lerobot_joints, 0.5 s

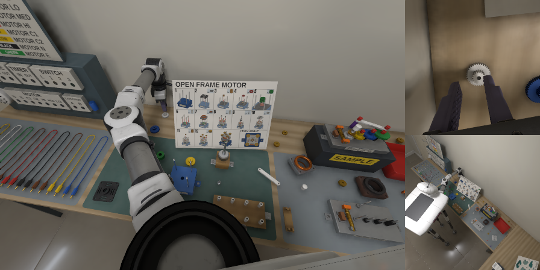R joints -29 84 93 44 92 84 78, 924 86 59, 0 -1 -100, -100 4 0, 29. Torso joints 679. Base. Head -9 52. Camera 244 -11 664, 61 -9 -79, -15 -99 0
{"j1.pos": -29.3, "j2.pos": 84.3, "j3.pos": 92.8, "j4.pos": 43.9, "j5.pos": 91.6, "j6.pos": 84.0, "j7.pos": 77.6, "grip.pos": 26, "t1.pos": 679.2, "forward.pos": 0.0, "left.pos": 0.0, "turn_left.pos": 0.0, "pan.pos": -8.6, "tilt.pos": 52.1}

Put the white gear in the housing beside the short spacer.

{"j1.pos": -30.6, "j2.pos": 83.0, "j3.pos": 93.4, "j4.pos": 45.3, "j5.pos": 92.2, "j6.pos": 82.7, "j7.pos": 77.3, "grip.pos": 26, "t1.pos": 679.1, "forward.pos": 0.0, "left.pos": 0.0, "turn_left.pos": 0.0, "pan.pos": -8.6, "tilt.pos": 52.1}
